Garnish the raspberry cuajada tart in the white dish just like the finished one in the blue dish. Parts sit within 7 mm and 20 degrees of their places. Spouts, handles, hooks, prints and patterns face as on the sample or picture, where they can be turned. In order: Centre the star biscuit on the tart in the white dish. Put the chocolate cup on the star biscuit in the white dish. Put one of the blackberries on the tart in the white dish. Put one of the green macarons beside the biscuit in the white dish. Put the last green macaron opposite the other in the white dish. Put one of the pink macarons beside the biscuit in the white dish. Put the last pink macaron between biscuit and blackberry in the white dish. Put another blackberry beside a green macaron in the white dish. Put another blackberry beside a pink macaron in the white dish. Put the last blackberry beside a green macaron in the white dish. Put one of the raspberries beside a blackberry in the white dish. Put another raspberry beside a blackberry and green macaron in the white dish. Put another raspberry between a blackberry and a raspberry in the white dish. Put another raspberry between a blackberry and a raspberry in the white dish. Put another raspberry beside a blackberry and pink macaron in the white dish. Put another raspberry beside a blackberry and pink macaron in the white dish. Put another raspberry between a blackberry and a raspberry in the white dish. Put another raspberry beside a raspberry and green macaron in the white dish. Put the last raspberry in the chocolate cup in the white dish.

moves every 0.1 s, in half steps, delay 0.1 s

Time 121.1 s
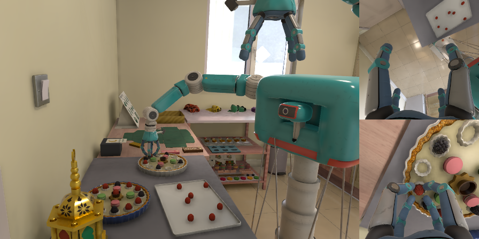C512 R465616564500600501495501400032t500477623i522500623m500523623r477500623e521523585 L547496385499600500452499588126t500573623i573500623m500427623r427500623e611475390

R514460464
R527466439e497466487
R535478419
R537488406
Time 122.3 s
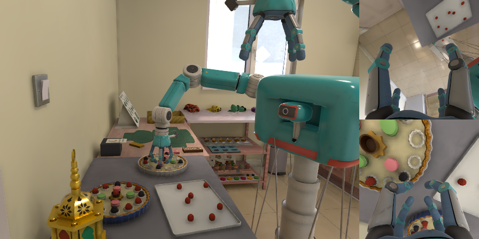C512 R484609511500600500495500400035t500476623i524500623m500524623r476500623e515514560 L547496385499600500452499588126t500573623i573500623m500427623r427500623e611475390

R540496401
R539498403
R539498403
R539496406499500502500e510508424
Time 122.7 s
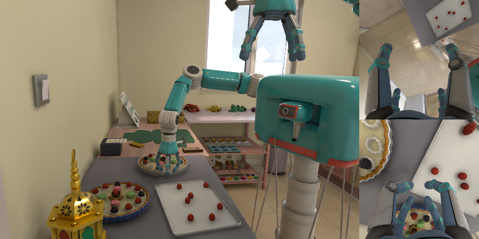C512 R492609489500600500495500400035t500476623i524500623m500524623r476500623e515517544 L547496385500600500452499588126t500573623i573500623m500427623r427500623e612475390

R541496402e514510420
R541496402e520512418
R540496401e526518419
R538498405497500501500e529522418
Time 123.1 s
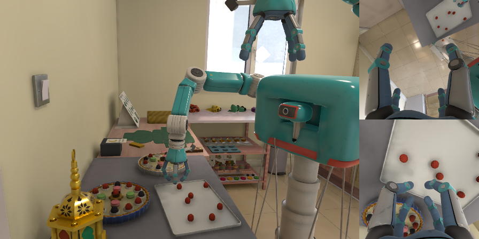C512 R500608468499600500495500400035t500476623i524500623m500524623r476500623e519519526 L547496385499600500452499588126t500573623i573500623m500427623r427500623e611475390

R540500404e536524417
R539504407
R537512411
R529522430
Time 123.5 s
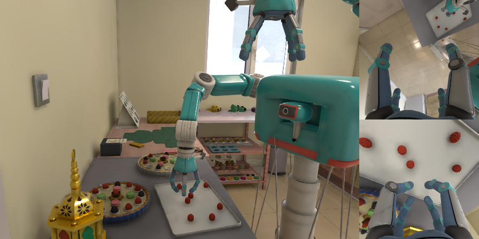C512 R508610447499600499495499400035t500476623i524500623m500524623r476500623e528527508 L548496385499600500452499588126t500573623i573500623m500427623r427500623e611475390

R521528450
R512528472
R506520488
R502510496
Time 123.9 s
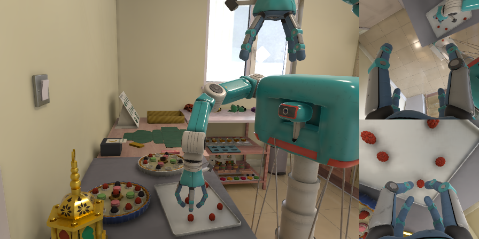C512 R511616437499600499495499400035t500476623i524500623m500524623r476500623e535535501 L548496385499600500452499588126t500573623i573500623m500427623r427500623e611475390

hold
R501498503
hold
hold
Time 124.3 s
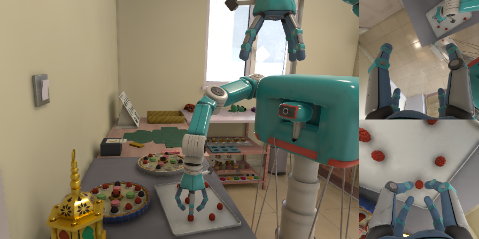C512 R511617437499600499495499400035t500476623i524500623m500524623r476500623e535535501 L547496385499600500452499588126t500573623i573500623m500427623r427500623e611475390

R500516500t500504500i495500500m500495500r504500500
R502534501t500505500i494500500m500494500r505500500
R504536502
R500522500t500505500i494500500m500494500r505500500
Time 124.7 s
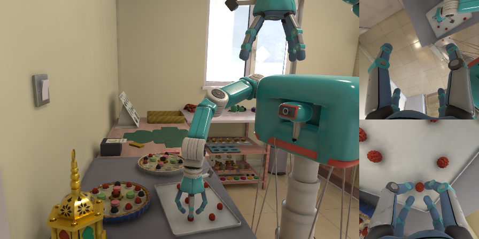C512 R511622437499600499495499400027t500480623i520500624m500520624r479500623e537540500 L547496385499600500452499588126t500573623i573500623m500427623r427500623e611475390

R503510499t500505500i494500500m500494500r505500500
Rt500505500i494500500m500494500r505500500
Rt500505500i494500499m500494499r505500500
Rt500501500i498500499m500497499r501500500
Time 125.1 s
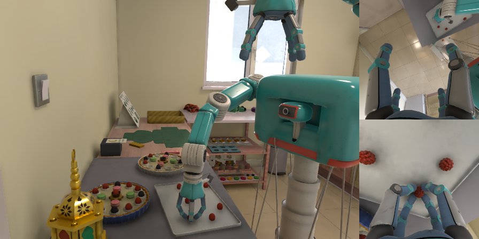C512 R511624437499600499495498400018t500484623i515500624m500516624r483500624e538542499 L548496385499600500452499588126t500573623i573500623m500427623r427500623e611475390

Rt500504498i493500496m500493496r506500497
hold
R499496502i493500497
R500492500
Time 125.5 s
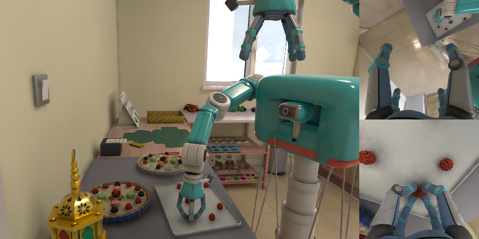C512 R511624437499600499495499400016t500485623i515500623m500514623r484500623e538542499 L547496385499600500452499588126t500573623i573500623m500427623r427500623e611475390

R502484501
R501474503
R495458513e473458513
R488446528
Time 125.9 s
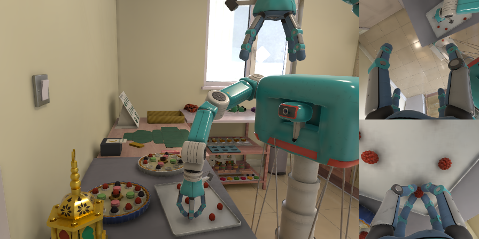C512 R511621437499600499495499400016t500485623i515500624m500514623r484500623e535537501 L547496385499600500452499588126t500573623i573500623m500427623r427500623e611475390

R474448554
R465458577
R458470591m500495498
R456480594e456462576
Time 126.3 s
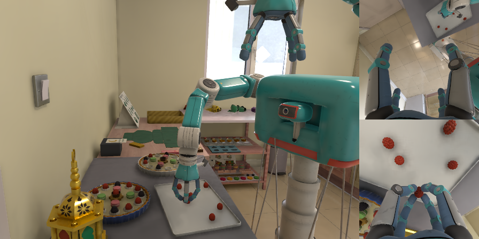C512 R504611453498600498495498400016t500485623i514500623m500514623r484500623e523525516 L547496385499600500452499588126t500573623i573500623m500427623r427500623e611475390

R454488598503500499500
R454492598
R454496598
R455496596e481488576
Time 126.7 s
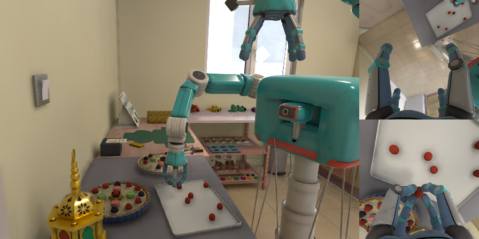C512 R495609472499600499495499400016t500485623i514500623m500514623r484500623e517520534 L547496385499600500452499588126t500573623i573500623m500427623r427500623e611475391

R454498598501500498500e488486572
R454498598
R454498598
R452496599502500501500
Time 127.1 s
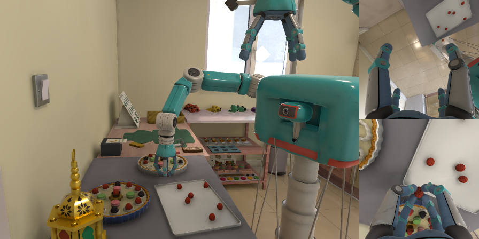C512 R485609493500600499495499400016t500485623i514500623m500514623r484500623e515518550 L548496385499600501452499588126t500573623i573500623m500427623r427500623e611475390

R455498596e500498561
R454496598e502498557
R455496596e505502556
R457498593e504508549
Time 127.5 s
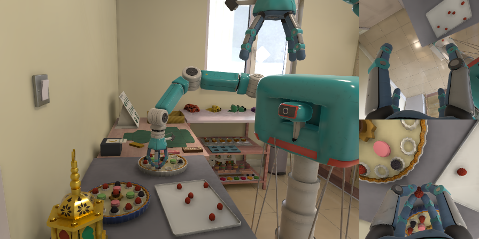C512 R474609517500600500495500400016t500485623i514500623m500514623r484500623e515518563 L548496385499600501452499588126t500573623i573500623m500427623r427500623e611475390

R462500577e504508536
R471502561
R482508540
R490510524
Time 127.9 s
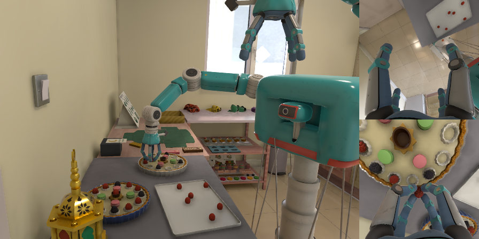C512 R468610530500600500495500400016t500485623i514500623m500514623r484500623e516520570 L548496385499600501452499588126t500573623i573500623m500427623r427500623e611475390

R497506510
hold
hold
hold
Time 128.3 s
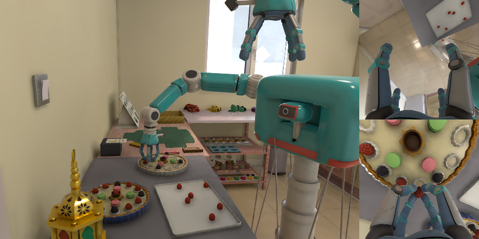C512 R467612532500600500495500400016t500485623i514500623m500514623r484500623e516521570 L547496385499600500452499588126t500573623i573500623m500427623r427500623e611475390

hold
R503516499
R503532499
R503532499
R502520501
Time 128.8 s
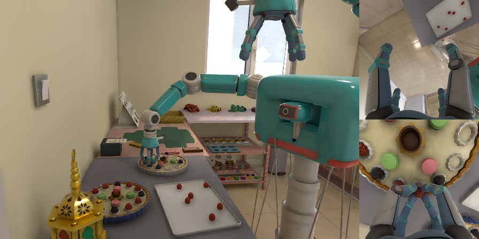C512 R467617532500600500495500400016t500485623i514500623m500514623r484500623e516524569 L547496385499600500452499588126t500573623i573500623m500427623r427500623e611475390

R502508501
hold
hold
Ri496499498m500497499r504499498
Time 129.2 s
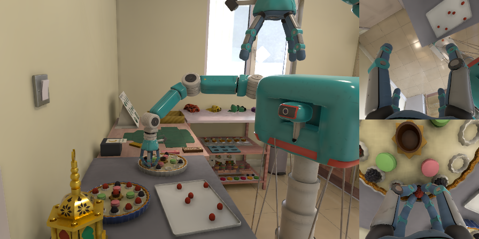C512 R467619532500600500495500400016t500485623i515500624m500514623r484500623e516525568 L548496385499600500452499588126t500573623i573500623m500427623r427500623e611475390

R502496501t500501500i498500500m500499500r501500500
Rt500499500i501500500m500501500r499500500
R502496501t500498500i502500500m500502500r498500500
R502492501t500496500i503500500m500503500r497500500
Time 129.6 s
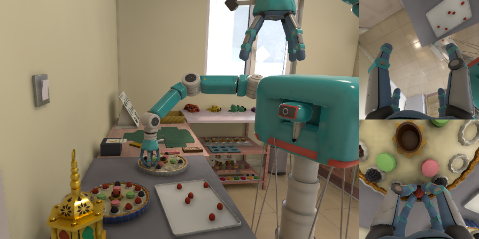C512 R467618532500600500495500400019t500483623i516500624m500516624r483500623e516525568 L547496385499600500452499588126t500573623i573500623m500427623r427500623e611475390

R502488501t500495500i504500500m500504500r495500500
R502482501t500493500i508500500m500508500r493500500
R504474497
R512464486
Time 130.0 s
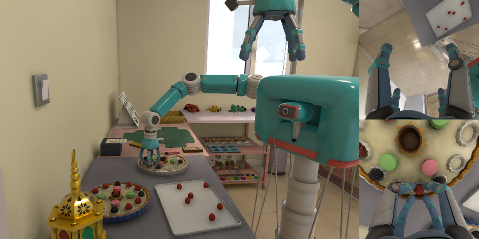C512 R468615532500600500495500400032t500477623i522500624m500522624r477500623e516523569 L547496385499600500452499588126t500573623i573500623m500427623r427500623e611475390

R525460473
R543468455e498466486
R559478438
R568486425
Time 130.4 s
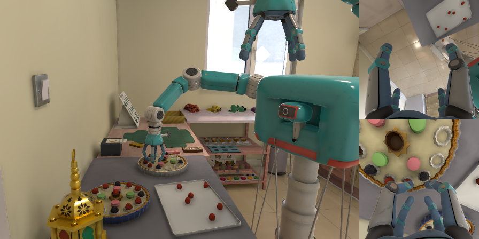C512 R476609522499600500495500400035t500476623i524500624m500524624r476500623e516516567 L547496385499600500452499588126t500573623i573500623m500427623r427500623e611475391

R572492422i500500499
R572496422
R571498424e496488446
R568506425
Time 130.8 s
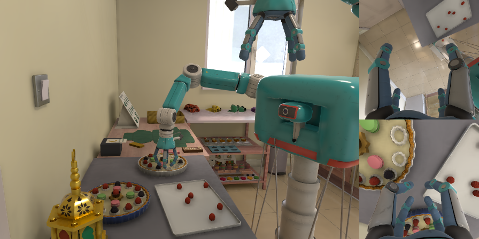C512 R491609505499600500495500400035t500476623i524500623m500524624r476500623e515513558 L547496385500600500452499588126t500573623i573500623m500427623r427500623e611475390

R562512431
R552524446
R535528462
R522528480
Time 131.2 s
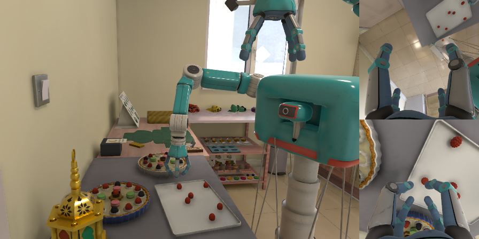C512 R501614492499600501495500400035t500476623i524500623m500524624r476500623e515516548 L547496385500600500452499588126t500573623i573500623m500427623r427500623e612475390

R511520492
R503510499
hold
hold
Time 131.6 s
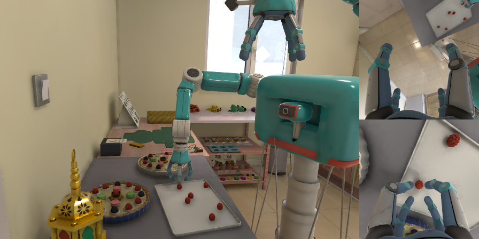C512 R502617491499600500495500400035t500476623i524500623m500524624r476500623e515519546 L547496385499600500452499588126t500573623i573500623m500427623r427500623e612475390

hold
R501516503t500506500i496500500m500494499r505500500
R501534503e500520487
R501534503501500498500t500506500i496500500m500494500r505500500
R500522500t500506500i495500500m500495500r505500500
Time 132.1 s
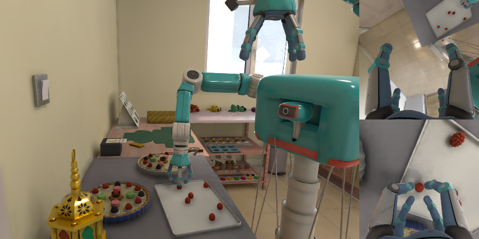C512 R502622491500600501495501400026t500481623i521500623m500520623r479500623e515522544 L547496385499600500452499588126t500573623i573500623m500427623r427500623e612475390

R502510501t500506500i495500500m500495500r505500500
Rt500506500i495500500m500494500r505500500
Rt500501500i495500500m500499500r506500500
Rt500500499i495500500r506500500
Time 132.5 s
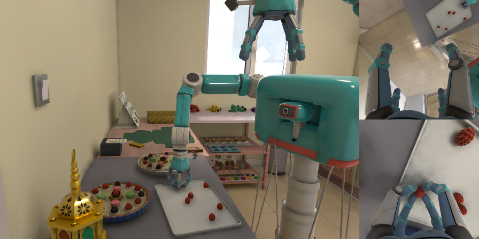C512 R502624491500600501495501400018t500486624i517500623m500517624r484500624e515523544 L548496385499600500452499588126t500573623i573500623m500427623r427500623e612475390

R502498501t500502499i499500500m500497499r502500499
Rt500507497i495500497m500491496r506500496
hold
R502494501t500506498m500492497r506500497
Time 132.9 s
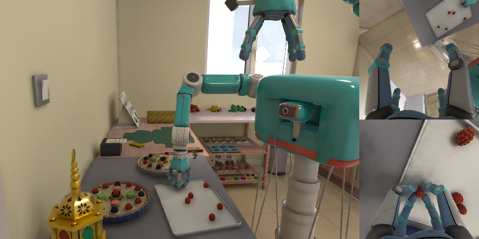C512 R502624491500600501495501400017t500486624i515500623m500516624r485500623e515523544 L547496385499600500452499588126t500573623i573500623m500427623r427500623e612475390

R500484500r505500498
R498470504
R496456516
R491446531
